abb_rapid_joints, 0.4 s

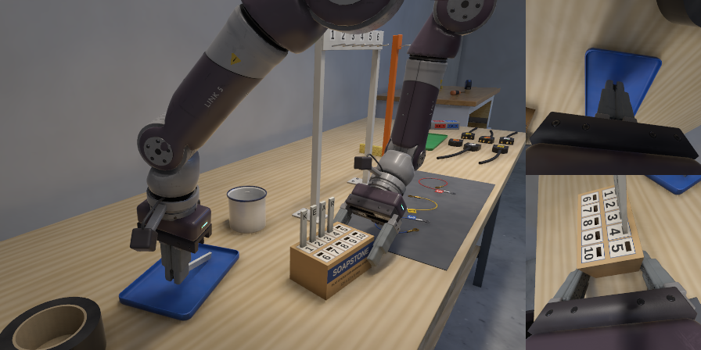R joints -9 59 58 56 109 47 9, 428 28 28, 19 74 -65, 96 -27 -2, 82. L joints 11 88 1 45 12 37 -99, 628 268 48, 18 -10 -98, 97 19 16, 5. Torso joints 857. Camera 254 601 370, 51 -80 -32, -85 -53 -2
T_ROB_R: MoveAbsJ [-9.1,59.2,57.9,56.5,108.6,47.3,9.1], vmax, fine, tool0;
T_ROB_R: g_MoveTo 82.3;
T_ROB_L: MoveAbsJ [10.8,88.2,0.9,45.2,12.3,37.1,-99.4], vmax, fine, tool0;
T_ROB_L: g_MoveTo 4.8;
Set_torso [857.4];

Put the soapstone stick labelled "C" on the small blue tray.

T_ROB_R: MoveAbsJ [-9.1,59.1,58.0,56.4,108.8,47.3,8.9], vmax, fine, tool0;
T_ROB_R: g_MoveTo 76.1;
T_ROB_L: MoveAbsJ [8.7,97.4,-2.7,36.0,0.1,39.9,-87.4], vmax, fine, tool0;
T_ROB_L: g_MoveTo 0.2;
